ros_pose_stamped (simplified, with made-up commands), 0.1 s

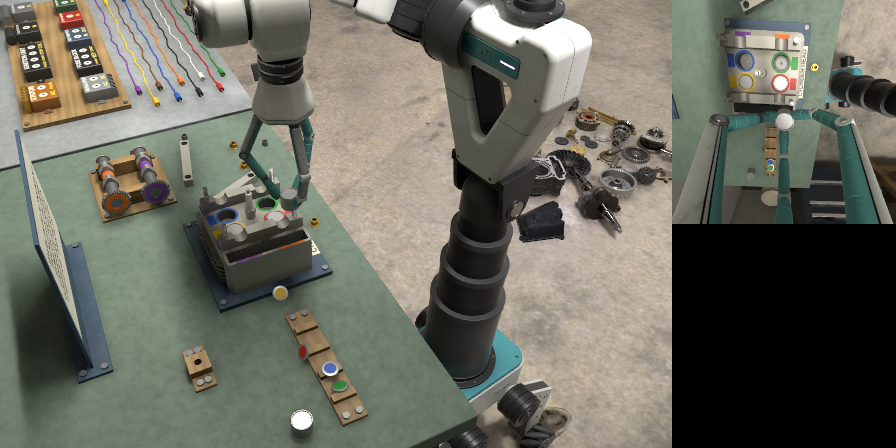R 396 -74 167, 0 1 -100, -80 59 0, 24, tips 0 -18 199, 16 10 199, -16 10 199. Camera 760 571 777, -42 -60 -68, -82 57 0
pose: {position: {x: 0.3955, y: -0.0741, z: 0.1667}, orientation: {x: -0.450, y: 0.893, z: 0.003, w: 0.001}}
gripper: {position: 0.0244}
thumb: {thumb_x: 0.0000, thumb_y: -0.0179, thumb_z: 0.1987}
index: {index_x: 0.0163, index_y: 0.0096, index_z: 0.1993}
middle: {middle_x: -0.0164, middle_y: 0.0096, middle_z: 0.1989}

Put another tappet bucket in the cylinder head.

pose: {position: {x: 0.3926, y: -0.1352, z: 0.1690}, orientation: {x: -0.437, y: 0.900, z: -0.002, w: -0.001}}
gripper: {position: 0.0096}
thumb: {thumb_x: 0.0000, thumb_y: -0.0055, thumb_z: 0.1955}
index: {index_x: -0.0008, index_y: -0.0007, index_z: 0.1928}
middle: {middle_x: -0.0006, middle_y: 0.0004, middle_z: 0.1929}
